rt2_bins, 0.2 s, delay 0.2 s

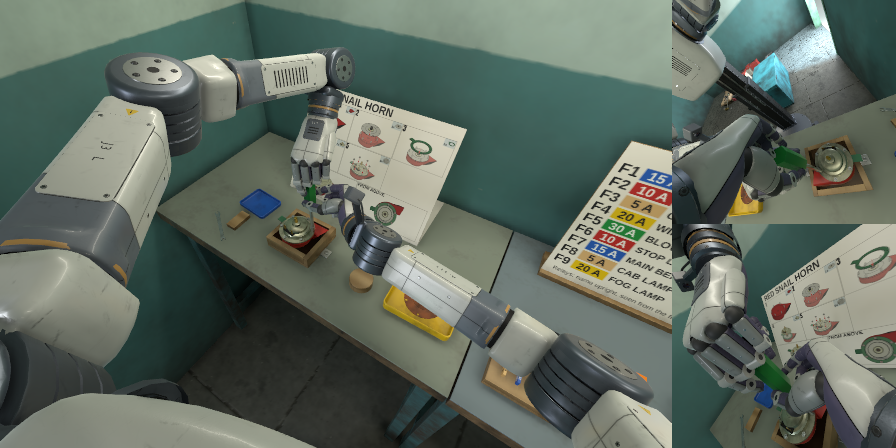R 568 289 164, 4 95 -31, 100 -4 0, 11, tips 15 28 124, 16 64 125, 6 44 68, -10 40 60, -21 40 54. L 568 294 207, 0 0 -100, 100 9 0, 24, tips 15 -20 124, 15 -74 126, 7 -43 74, -10 -41 65, -21 -39 59. Base. Head 24 48. Camera 122 32 646, 61 27 -74, 41 -91 0

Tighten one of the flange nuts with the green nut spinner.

0 128 128 128 128 128 128 255 128 128 128 128 128 128 128 128 126 128 128 127 128 128 127 128 128 128 128 128 208 193 128 128 128 128 128 128 128 128 128 128 128 128 128 128 128 128 128 128 128 128
